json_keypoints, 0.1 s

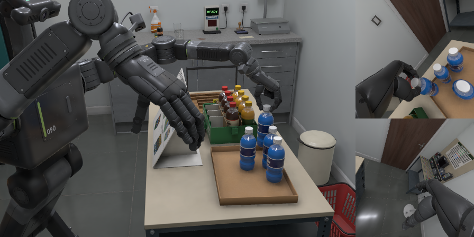R 553 -247 458, 0 0 -100, 100 0 0, 96, tips 15 -12 123, 21 106 124, 4 106 125, -13 107 122, -28 104 102. L 621 475 213, 0 0 -100, -99 -11 0, 21, tips 15 -29 124, 24 -65 125, 7 -65 124, -10 -41 57, -21 -41 52. Base. Camera 782 -719 731, -36 83 -43, 92 38 -4
{"right": {"points": [553.1, -247.4, 578.0, 495.0, -247.2, 458.0, 611.0, -247.2, 457.9], "thumb": [15.0, -12.0, 123.1], "index": [21.1, 105.6, 124.2], "middle": [4.0, 106.3, 125.3], "ring": [-12.5, 106.7, 121.6], "little": [-28.1, 104.4, 102.2]}, "left": {"points": [621.4, 475.6, 332.9, 601.1, 472.7, 212.9, 641.7, 477.4, 212.8], "thumb": [15.2, -29.1, 123.7], "index": [23.9, -64.9, 125.0], "middle": [6.6, -65.0, 124.3], "ring": [-9.7, -41.4, 56.7], "little": [-21.5, -40.6, 51.7]}, "base": [0.0, 0.0, 0.000]}

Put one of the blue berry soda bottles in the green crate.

{"right": {"points": [552.4, -248.3, 578.7, 494.3, -248.0, 458.8, 610.3, -248.0, 458.7]}, "left": {"points": [619.8, 474.8, 390.3, 606.8, 472.7, 270.4, 632.7, 475.7, 270.3], "thumb": [16.2, -39.4, 120.7], "index": [22.8, -57.8, 123.0], "middle": [6.4, -60.4, 122.4], "ring": [-10.7, -42.2, 56.0], "little": [-21.2, -41.0, 51.2]}, "base": [0.0, -0.1, 0.000]}
